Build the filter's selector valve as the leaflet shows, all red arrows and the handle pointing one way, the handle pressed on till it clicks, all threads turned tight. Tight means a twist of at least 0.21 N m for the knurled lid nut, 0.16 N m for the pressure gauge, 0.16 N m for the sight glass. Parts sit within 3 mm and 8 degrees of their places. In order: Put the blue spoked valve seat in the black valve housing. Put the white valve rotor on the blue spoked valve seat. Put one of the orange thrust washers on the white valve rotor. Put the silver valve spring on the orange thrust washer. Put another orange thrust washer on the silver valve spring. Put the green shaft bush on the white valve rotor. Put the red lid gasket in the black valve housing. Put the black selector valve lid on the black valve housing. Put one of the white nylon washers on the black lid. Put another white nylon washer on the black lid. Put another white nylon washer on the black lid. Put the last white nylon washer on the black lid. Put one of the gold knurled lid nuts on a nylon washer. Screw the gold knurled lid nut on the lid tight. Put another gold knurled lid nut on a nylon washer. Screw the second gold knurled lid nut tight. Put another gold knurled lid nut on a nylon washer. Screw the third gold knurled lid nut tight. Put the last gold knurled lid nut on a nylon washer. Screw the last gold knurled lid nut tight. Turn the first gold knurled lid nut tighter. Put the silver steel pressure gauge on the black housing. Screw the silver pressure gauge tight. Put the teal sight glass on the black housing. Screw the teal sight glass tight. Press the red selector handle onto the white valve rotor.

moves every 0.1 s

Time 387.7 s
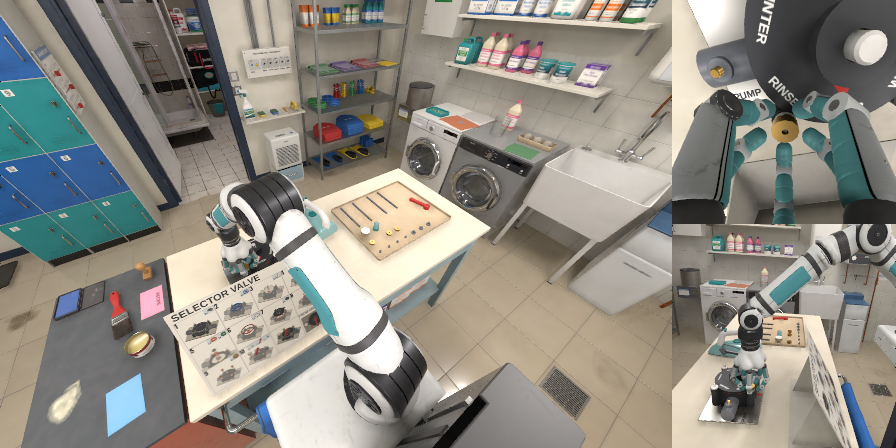C544 R408690382501600501585500447039t500473646i526492647m516523646r484522647l475492646e469567327 E467544

R505479501t500503499i495501498m498497499r503496498l503501499
R518476506500496500500t500501500i499500500m500499500r500499500l500500501
R532481511500491500500
R537487513500486500500t500499501i502499501
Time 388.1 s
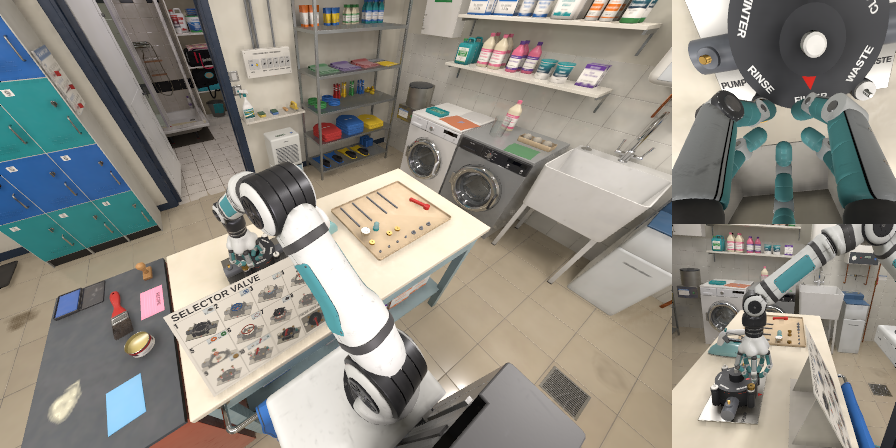C544 R417681386500600501589500455036t500474646i524492646m516521646r485521646l475492647e475561326 E467544

R533493511500482500500m500501501
R528496509500481500500r500501500
R524497508500481500500
R522497508500481500500
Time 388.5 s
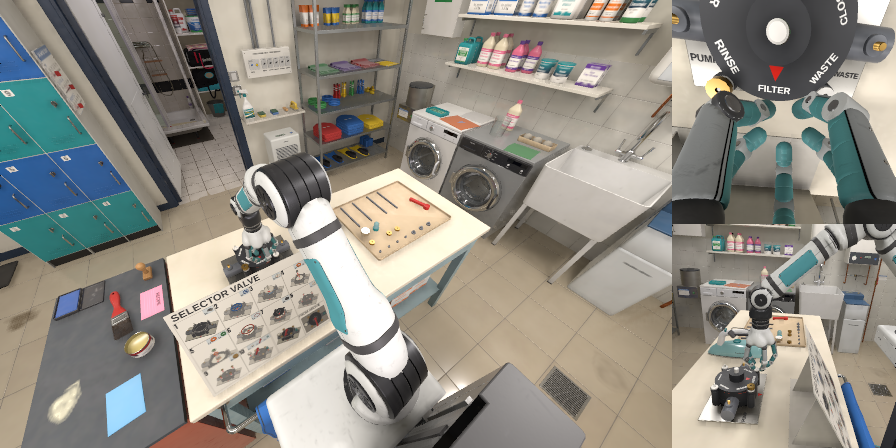C544 R428680390500600501598500482038t500473647i525492647m516522647r484522646l474492647e481557326 E467544

R521499507500481500500
R521499507500481500500
R521498507500481500500
R521498507500481500500
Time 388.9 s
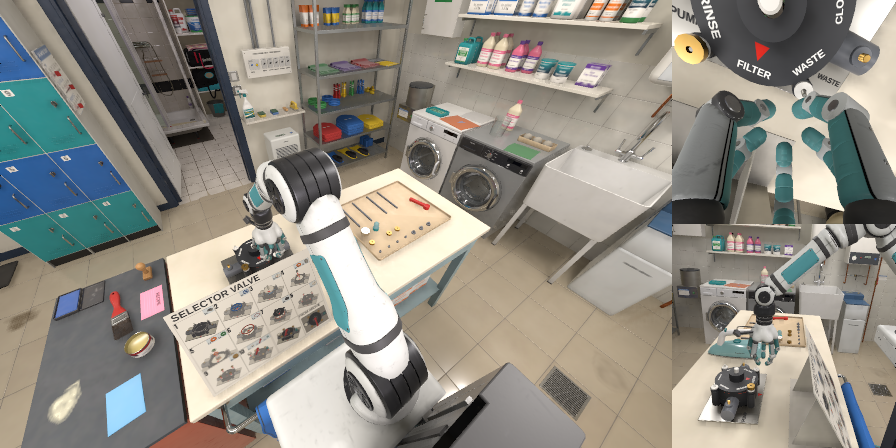C545 R436679393499600501599501510038t500473647i525492647m516522647r484522646l474492647e485555327 E467544

R521499507500481500500
R521500507500481500500
R521499507500481500500
R521499507500481500500
